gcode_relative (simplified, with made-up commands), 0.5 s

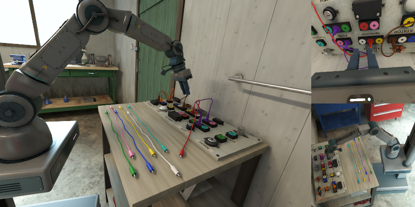R 720 130 156, 40 -6 -91, -16 98 -14, 18. Base. Camera 386 -521 318, 24 92 -31, 97 -23 7

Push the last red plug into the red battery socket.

G91 G1 X-28.2 Y-63.7 Z-11.7 A-7.2 B16.8 C8.4 S17.1
